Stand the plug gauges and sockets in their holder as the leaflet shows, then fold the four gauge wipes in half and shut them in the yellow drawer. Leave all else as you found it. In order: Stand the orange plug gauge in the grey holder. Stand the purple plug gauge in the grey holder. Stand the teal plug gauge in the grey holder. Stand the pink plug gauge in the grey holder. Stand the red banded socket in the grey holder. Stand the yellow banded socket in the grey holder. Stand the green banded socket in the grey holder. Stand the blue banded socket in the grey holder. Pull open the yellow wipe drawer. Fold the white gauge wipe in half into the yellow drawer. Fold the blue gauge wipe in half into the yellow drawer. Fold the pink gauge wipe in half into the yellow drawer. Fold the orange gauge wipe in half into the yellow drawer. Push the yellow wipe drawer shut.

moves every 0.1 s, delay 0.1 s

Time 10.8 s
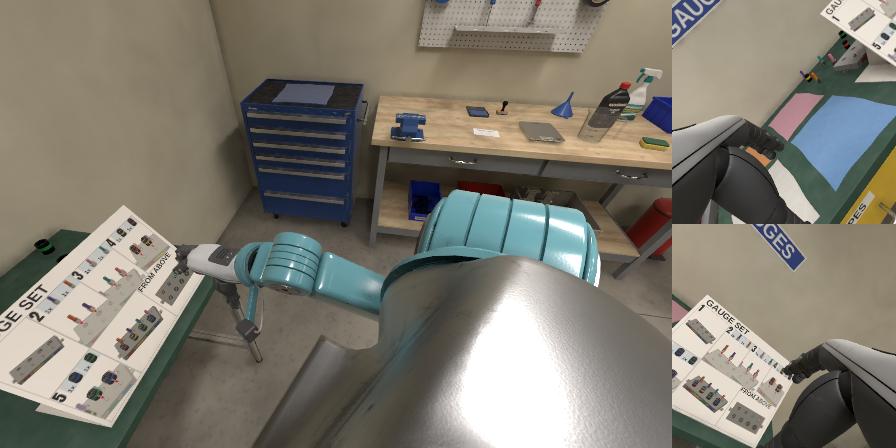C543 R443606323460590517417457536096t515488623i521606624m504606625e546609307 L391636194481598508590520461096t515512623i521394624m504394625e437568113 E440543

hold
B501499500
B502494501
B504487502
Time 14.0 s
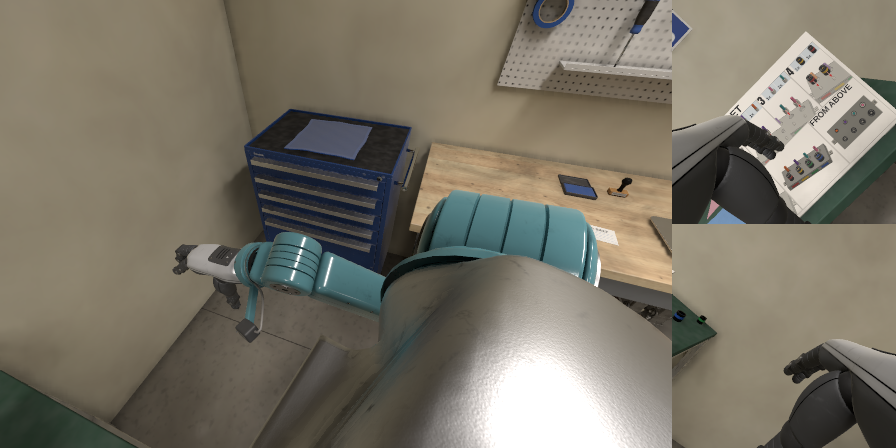C543 R443606323460590517417457536096t515488623i521606624m504606625e546609307 L391636194482598508590520461096t515512623i521394624m504394625e438568114 E440543

hold
B501496503
B504491508
B508481515
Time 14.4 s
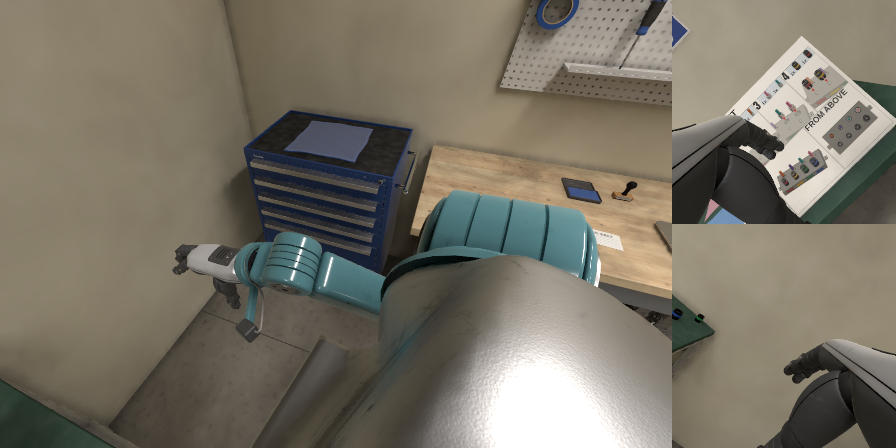C543 R443606323460590518417457536096t515488623i521606624m504606625e546609308 L391636195482598508590520461096t515512623i521394624m504394625e438568115 E440543

B511471522
B515463529
B518456535
B521451539
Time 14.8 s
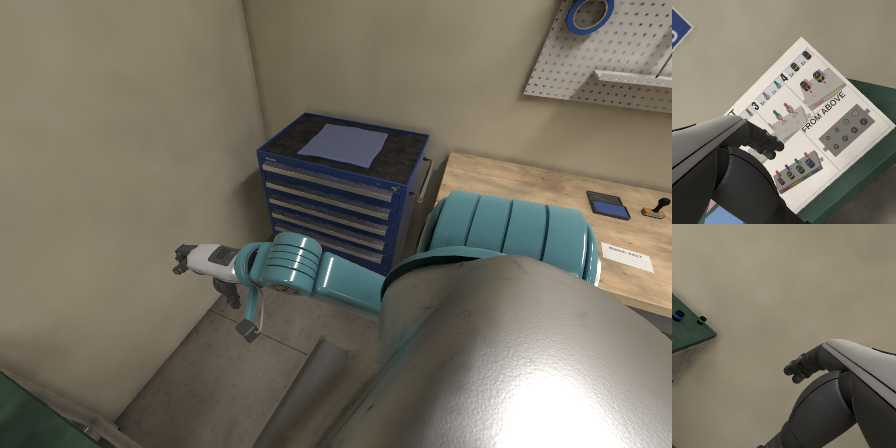C543 R443606323460590518417457536096t515488623i521606624m504606625e545609310 L391636194481598508590520461096t515512623i521394624m504394625e439568115 E440543

B523446543
B525442547
B527439549
B527438550
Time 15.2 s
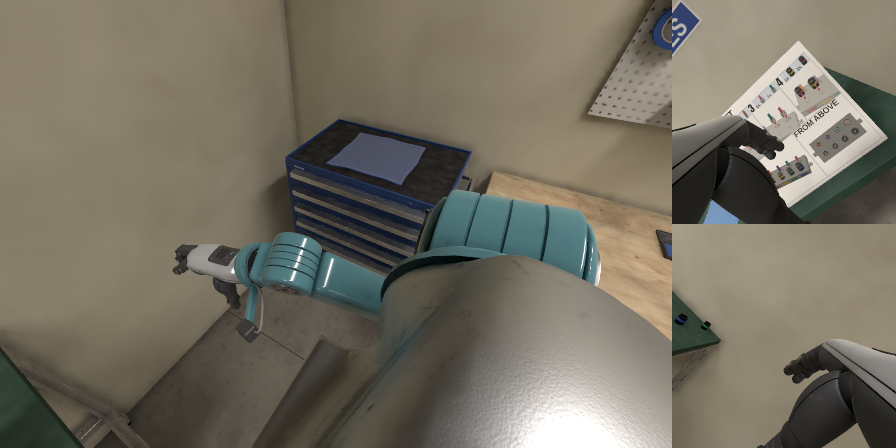C543 R443606323460590518417457536096t515488623i521606624m504606625e545609311 L391636194481598508590520461096t515512623i521394624m504394625e440568116 E440543

B527438551
B527439550
B526441547
B524445544
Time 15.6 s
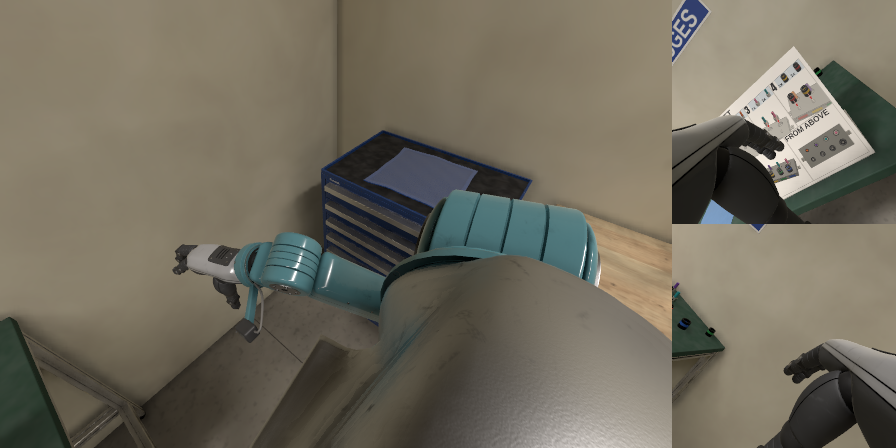C543 R443606323460590517417457536096t515488623i521606624m504606625e545609311 L391636194481598508590520461096t515512623i521394624m504394625e440568116 E440543

B521450541
B518456536
B516463530
B513470524
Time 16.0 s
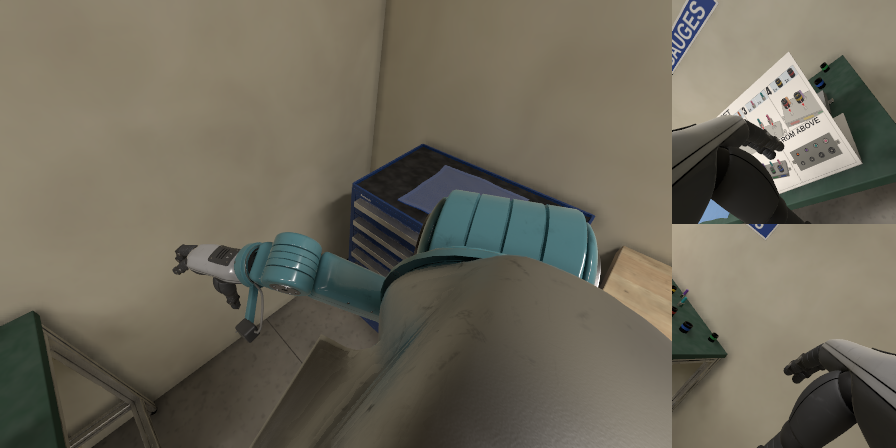C543 R443606323460590517417457536096t515488623i521606624m504606625e545609309 L391636194481598508590520461096t515512623i521394624m504394625e439568114 E440543

B509478517
B504487510
B502495505
B502498506
